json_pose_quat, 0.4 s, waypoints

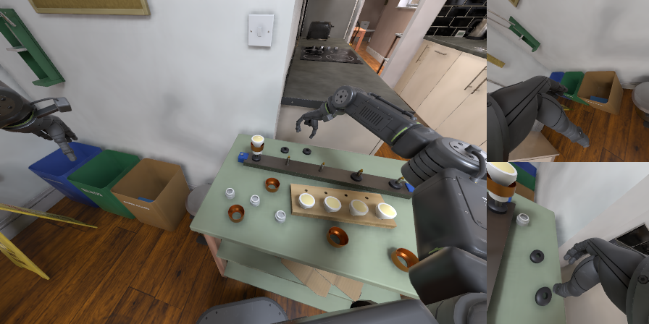R 658 -354 102, 0 0 -100, 86 50 0, 47, tips 12 9 104, 20 69 105, 6 69 105, -9 34 55, -18 33 50. L 527 380 222, 0 0 -100, -88 -48 0, 81, tips 13 10 103, 18 -89 104, 3 -90 105, -11 -90 102, -24 -88 86. Base. Head -9 44. Camera 134 -12 491, 70 -11 -70, -15 -99 0
{"right": {"position": [0.658, -0.354, 0.102], "rotation": [0.001, 0.499, 0.867, 0.000], "gripper": 0.047, "thumb": [0.012, 0.009, 0.104], "index": [0.020, 0.069, 0.105], "middle": [0.006, 0.069, 0.105], "ring": [-0.009, 0.034, 0.055], "little": [-0.018, 0.033, 0.050]}, "left": {"position": [0.527, 0.380, 0.222], "rotation": [0.000, 0.860, -0.511, 0.001], "gripper": 0.081, "thumb": [0.013, 0.010, 0.103], "index": [0.018, -0.089, 0.104], "middle": [0.003, -0.090, 0.105], "ring": [-0.011, -0.090, 0.102], "little": [-0.024, -0.088, 0.086]}, "base": [0.000, 0.000, 0.000], "head": [-0.152, 0.776]}

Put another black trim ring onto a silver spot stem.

{"right": {"position": [0.645, -0.384, 0.046], "rotation": [0.001, 0.499, 0.866, -0.001], "thumb": [0.013, 0.009, 0.105], "middle": [0.006, 0.068, 0.105]}, "head": [-0.154, 0.776]}
